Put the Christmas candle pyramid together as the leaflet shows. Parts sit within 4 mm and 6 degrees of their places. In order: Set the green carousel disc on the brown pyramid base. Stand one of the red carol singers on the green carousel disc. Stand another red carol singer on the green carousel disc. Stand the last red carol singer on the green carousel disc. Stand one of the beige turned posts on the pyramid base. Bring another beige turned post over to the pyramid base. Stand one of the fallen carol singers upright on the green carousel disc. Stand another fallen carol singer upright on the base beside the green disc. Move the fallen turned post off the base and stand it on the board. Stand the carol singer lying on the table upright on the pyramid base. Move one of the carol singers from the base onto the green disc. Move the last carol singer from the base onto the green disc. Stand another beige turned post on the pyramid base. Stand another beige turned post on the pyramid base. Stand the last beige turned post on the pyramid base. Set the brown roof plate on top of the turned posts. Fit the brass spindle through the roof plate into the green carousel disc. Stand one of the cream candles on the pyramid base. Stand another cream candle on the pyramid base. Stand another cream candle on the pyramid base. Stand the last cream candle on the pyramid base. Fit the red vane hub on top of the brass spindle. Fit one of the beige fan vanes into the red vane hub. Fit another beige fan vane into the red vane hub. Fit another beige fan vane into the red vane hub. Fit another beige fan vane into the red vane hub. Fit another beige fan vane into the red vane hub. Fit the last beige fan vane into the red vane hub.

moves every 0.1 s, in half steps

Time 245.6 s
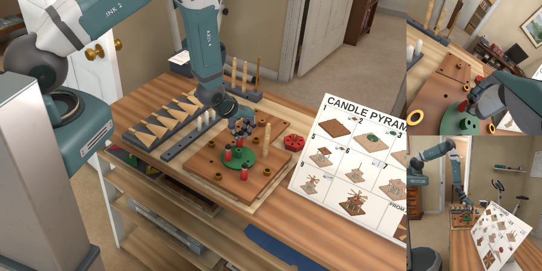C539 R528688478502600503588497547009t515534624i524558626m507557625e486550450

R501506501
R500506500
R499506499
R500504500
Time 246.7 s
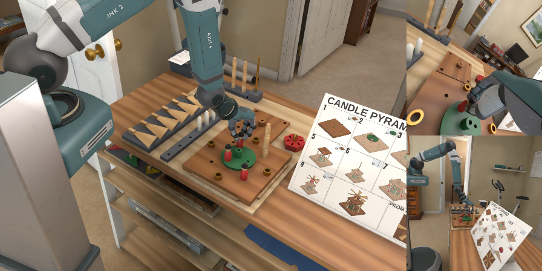C539 R529689479502600503588497547009t515534624i524558626m507557625e486551450

R500506500
R500506500
hold
R500502500
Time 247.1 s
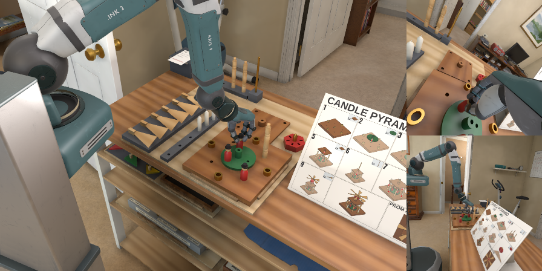C539 R529690479502600503588497547009t515534624i524558626m507557625e487553451

hold
hold
Rm499496498
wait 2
Rt500503499i500498499m500499499
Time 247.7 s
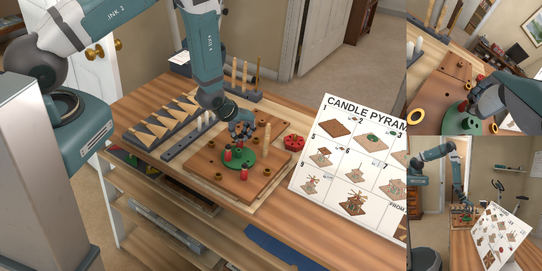C539 R529690479502600503588497547008t515534624i524558626m506556625e487553451

Rt500499500i500499500m501501500
Rt500498500i500502500m501503501
Rt500496500i500505500m500505501
Rt500492500i500510500m500511500
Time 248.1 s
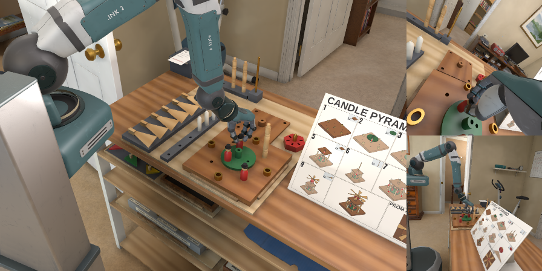C539 R529690479502600503588497547013t515532624i524560626m506559626e487553451

hold
Rt500496500i500505500m500506500
hold
hold
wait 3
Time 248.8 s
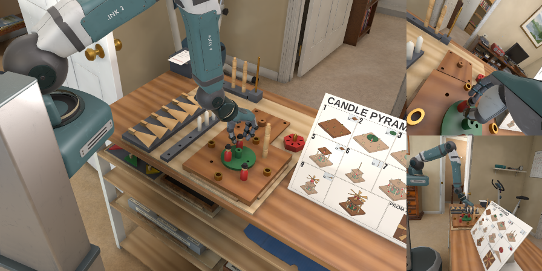C539 R529690479502600503588497547028t515525624i524568626m506568625e487553451

R500490500
R500478500
R500462500
R498454496
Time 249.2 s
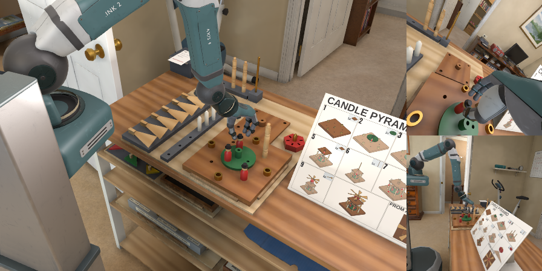C539 R529685479502600503588497547028t515525624i524568626m506568625e485549450

R501448482500504500500
R500450459500508500500
R502464431500514500500
R503484407499518499500
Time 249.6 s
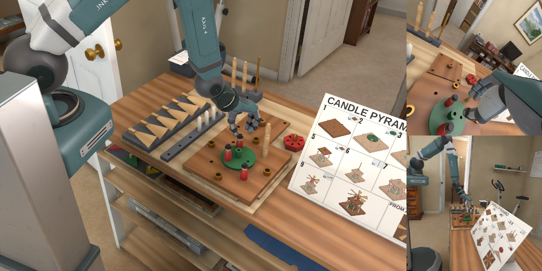C539 R529676468502600503591497541028t515525624i524568626m506568625e482540443

R504510399499520499500
R504530402499520499500
R503546423499516499500
R503554445499510499500
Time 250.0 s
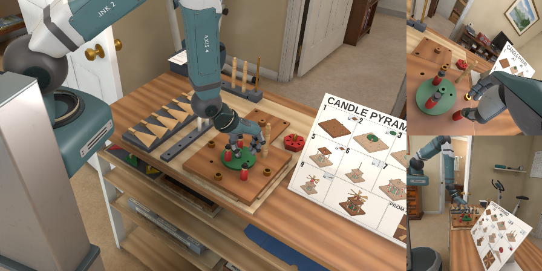C539 R529683451503600502596496529028t515525624i524568626m506568625e488543435

R502554472
R501548487500502500500
R500538497
R501526499500500500500
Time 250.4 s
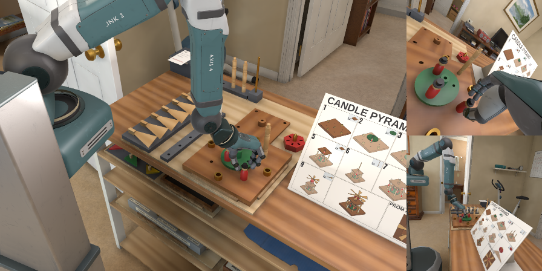C539 R529692449503600501596496528028t515525624i524568626m506568625e493552434

R500514500
R500506500
hold
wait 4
Rt500505500i500494500m500495500
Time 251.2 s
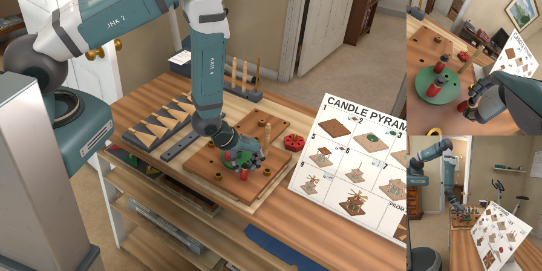C539 R529693449504600501596496528028t515525624i524568626m506568625e494554435

R499500501
Rt500505500i500494500m500495500
Rt500504500i500494500m500494500
Rt500504500i500494500m500495500
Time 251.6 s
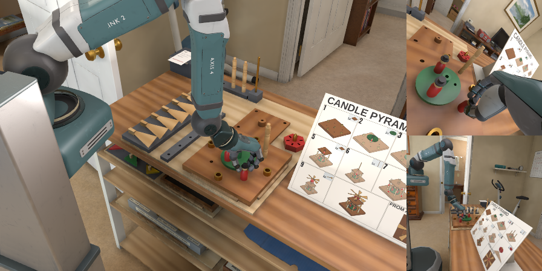C539 R529693449503600501596496528016t515531624i524561626m506562626e494554435

Rt500504500i500494500m500494500
Rt500504500i500494500m500494500
Rt500501500i499498500m500499500
Rt501505498i499497498m500498498
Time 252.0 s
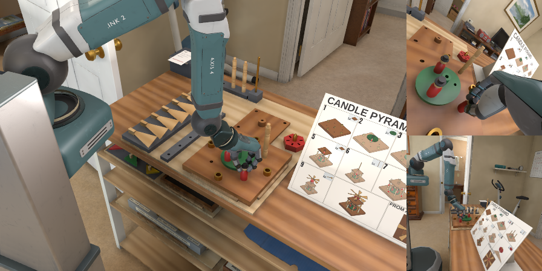C539 R529693449504600501596496528010t515532625i525556626m506557626e494554435

Rt501509497i499496498m500497498
Ri499496498m500497498
Ri499495499m500496499
Rm500496498
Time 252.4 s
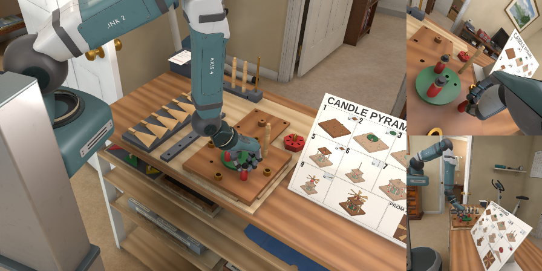C539 R529693449503600501596496528008t515534624i524556626m506558625e494554435

hold
hold
R500476500
R500452503
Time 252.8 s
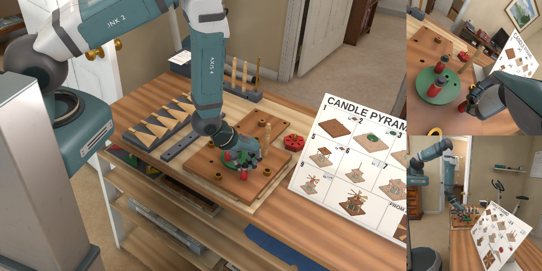C539 R529692449503600501596496528008t515533624i524556626m507557625e494553434

R505436515500496500500
R509438534500492500500
R516456556499486499500
R520482569499484499500
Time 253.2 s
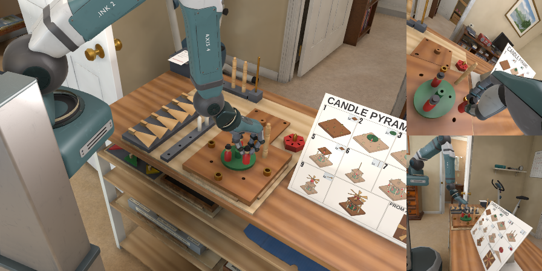C539 R531680455504600501594496533008t515533624i524556626m507557625e487542436

R517514560500488500500
R511536541500492500500
R503536520500496500500
R500526508
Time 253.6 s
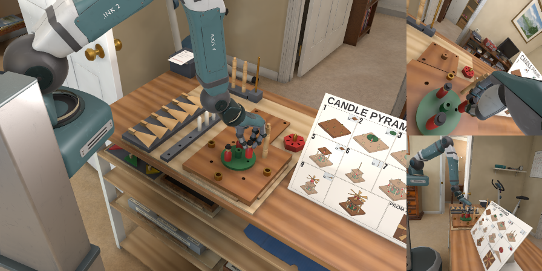C539 R534685464504600501592496539008t515533624i524556626m507557625e488548441

R499514501
R500508500
hold
hold
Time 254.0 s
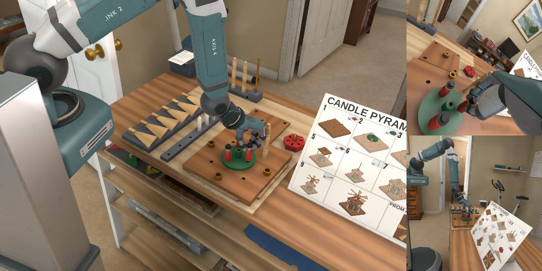C539 R534687464504600501592496539008t515533624i524556626m507557625e489550442

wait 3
R501502499503504503500
R501506499506510503500
R501506499506508503500
R500506500
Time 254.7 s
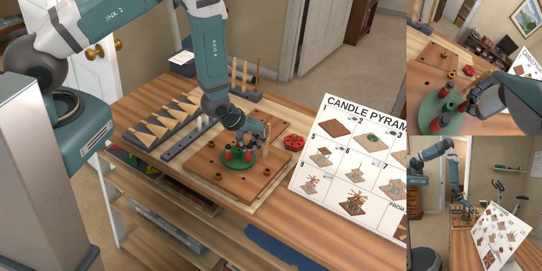C539 R534688464502600504594496535008t515533624i524556626m507557625e490550442

R500506500
hold
R500502500
hold
hold
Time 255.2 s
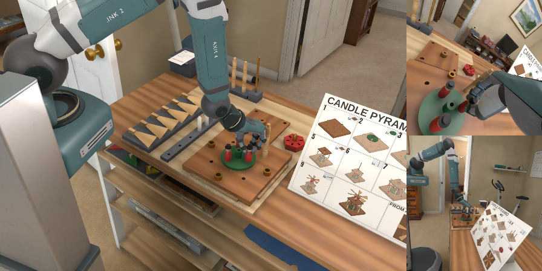C539 R534689464502600504594497535008t515533624i524556626m507557625e490551442

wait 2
R500502500
R500504500
R500506500
R500506500
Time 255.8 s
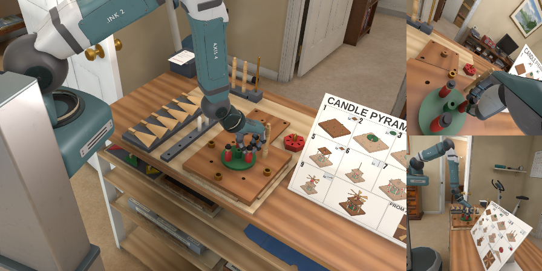C539 R534690464502600504594497535008t515533624i524556626m507557625e491552442

R500504500
R500502500
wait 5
Rt501504499i499498499m500499499
Rt499500500i500499500m500499500
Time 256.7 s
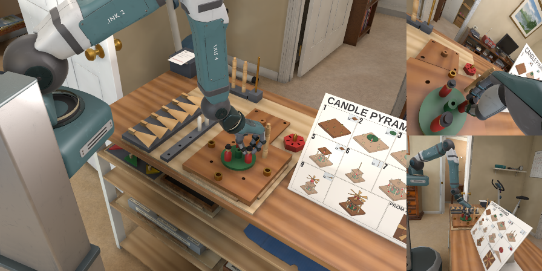C539 R534691464502600504594497535009t515533624i524556626m507558625e491553442

Rt500498500i500502500m500502500
Rt500496500i500504500m500504500
Rt500491500i501513500m500510500
Ri499512499m500510500
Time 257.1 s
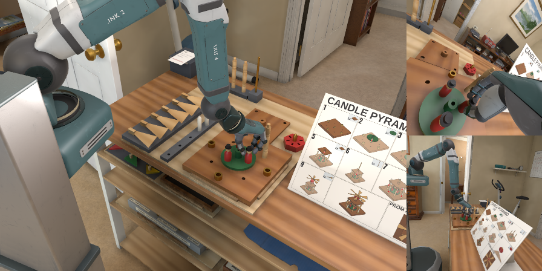C539 R534690464502600504594497535022t515527624i525564626m507564625e491553442

Rt500497500i499508499m500506500
Ri499502500
hold
Ri500499500
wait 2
R500490500
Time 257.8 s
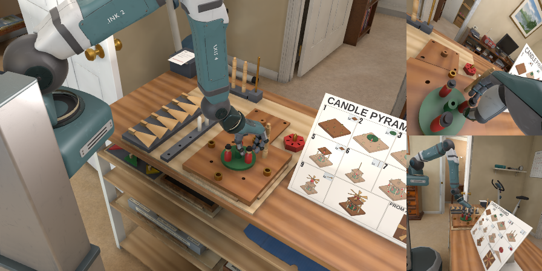C539 R534690464502600504594497535027t515526624i524568625m507568625e491553442

R500478500
R500462500
R497450500
R492428512500496500500
